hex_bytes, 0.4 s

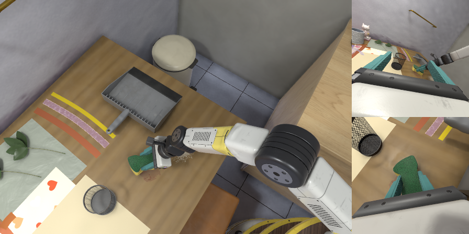R -79 998 238, -56 83 -8, -14 0 99, 46. L -44 778 -159, -52 7 85, 83 -20 52, 110. Camera 1026, 4 92 40, 100 -4 0

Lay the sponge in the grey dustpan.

7D58717DD8008008009BA8008007FF800800800000
